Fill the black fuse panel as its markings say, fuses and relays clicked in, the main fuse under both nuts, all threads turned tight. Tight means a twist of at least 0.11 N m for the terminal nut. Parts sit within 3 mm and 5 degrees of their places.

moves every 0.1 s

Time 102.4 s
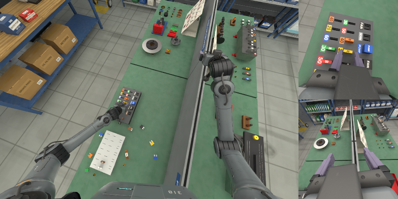C568 R588616367523549584597491479094e592635244 L447726329521575563595500469036e393634233

L503473496499504504500
L510479487498511510500
L518490478496520517500
L524498470494528522500
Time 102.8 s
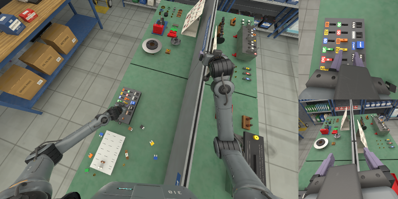C568 R587616367523549584597491479094e592635244 L452718324519580557587513453036e388630234

L526501466493533525500
L527503463492535524500
L529502462491537522500e512498522
L529502461490538521500e518501524
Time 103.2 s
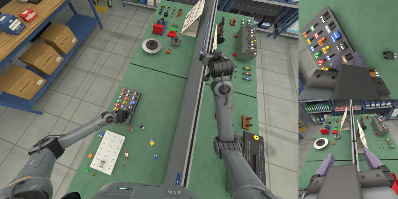C568 R587616367523549584597491479094e592634244 L464718308513592538543529415036e391628242

L528502462490539519500
L529503461488540516500
L528505462487541514500
L527513464487539511500
